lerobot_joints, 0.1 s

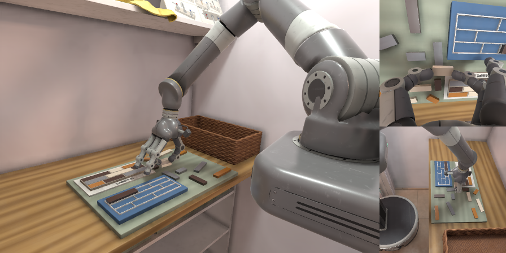R joints 43 51 36 104 -48 44 -81, 583 -112 68, 2 9 -100, 13 99 10, 39, tips 0 -33 158, 30 103 172, 0 30 160, -30 103 172. Torso joints 879. Base. Camera 40 512 441, 55 -79 -27, -81 -59 6
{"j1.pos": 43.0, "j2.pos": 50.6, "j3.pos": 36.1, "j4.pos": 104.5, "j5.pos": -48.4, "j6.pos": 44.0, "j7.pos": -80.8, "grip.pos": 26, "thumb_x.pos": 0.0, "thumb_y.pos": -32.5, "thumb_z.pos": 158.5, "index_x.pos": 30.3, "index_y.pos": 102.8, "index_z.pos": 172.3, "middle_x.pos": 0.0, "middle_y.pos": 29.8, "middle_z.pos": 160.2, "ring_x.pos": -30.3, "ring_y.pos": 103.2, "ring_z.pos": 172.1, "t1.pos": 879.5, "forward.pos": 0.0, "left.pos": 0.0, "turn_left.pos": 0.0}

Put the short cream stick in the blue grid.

{"j1.pos": 40.1, "j2.pos": 49.6, "j3.pos": 37.3, "j4.pos": 108.6, "j5.pos": -49.3, "j6.pos": 41.2, "j7.pos": -73.4, "grip.pos": 16, "thumb_x.pos": 0.0, "thumb_y.pos": -20.5, "thumb_z.pos": 153.5, "index_x.pos": 30.3, "index_y.pos": 99.9, "index_z.pos": 173.5, "middle_x.pos": 0.0, "middle_y.pos": 11.3, "middle_z.pos": 152.2, "ring_x.pos": -30.3, "ring_y.pos": 99.2, "ring_z.pos": 174.1, "t1.pos": 880.2, "forward.pos": 0.1, "left.pos": 0.0, "turn_left.pos": 0.0}
